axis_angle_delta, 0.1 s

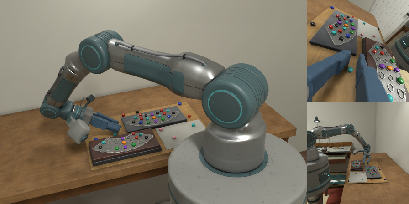R 424 360 45, 6 -87 -49, -97 -16 17, 18. Base. Camera -724 154 755, 88 5 -47, 1 -100 -8

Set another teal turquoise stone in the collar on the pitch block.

position: -0.1 0.2 -0.9; rotation: 0.10 -0.05 0.99 0.2
base: 0.0 0.0 0.0
